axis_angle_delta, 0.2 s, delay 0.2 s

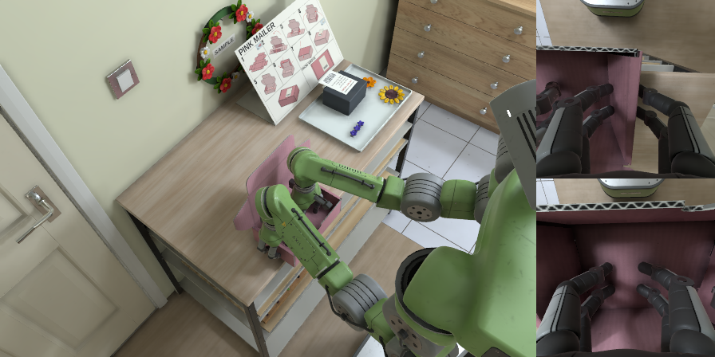R 524 -43 18, 0 0 -100, -1 100 0, 35, tips 19 -25 147, 18 25 147, -18 24 147, -18 -24 147. L 514 104 40, 4 0 -100, -1 100 0, 28, tips 19 19 147, 18 -25 147, -18 -24 147, -18 19 146. Base. Camera 71 533 1265, 41 -40 -82, -77 -63 -8

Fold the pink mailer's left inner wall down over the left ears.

right position: -0.2 -0.5 7.3; rotation: 0.20 0.98 0.07 0.1; gripper: 3.2; thumb: -0.1 0.1 0.0; index: 0.0 -0.2 0.0; middle: 0.0 -0.1 -0.1; ring: 0.0 0.1 0.0
left position: 0.1 0.6 -0.1; rotation: 0.82 0.53 -0.22 0.1; gripper: 0.0; thumb: 0.0 -1.7 -0.8; index: 0.0 2.7 -1.1; middle: 0.0 2.7 -1.2; ring: 0.0 -2.5 -1.2
base: 0.0 0.0 0.0
